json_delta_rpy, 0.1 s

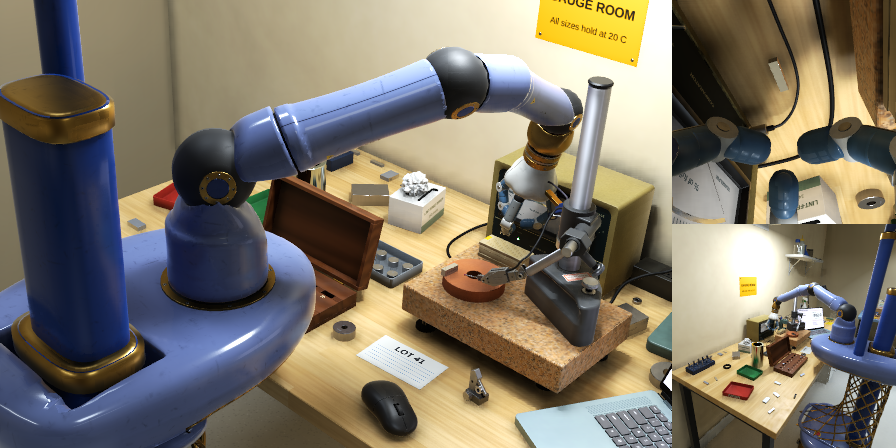R 652 -94 107, 6 26 -96, -68 72 15, 19, tips 0 -17 133, 15 9 133, -15 9 133. Base. Camera -669 -919 942, 63 60 -48, 70 -71 3

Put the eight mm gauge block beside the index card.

{"arm": {"position": {"x": 2.4, "y": 5.1, "z": -16.0}, "rotation": {"roll": 2.4, "pitch": -1.1, "yaw": 2.0}}}
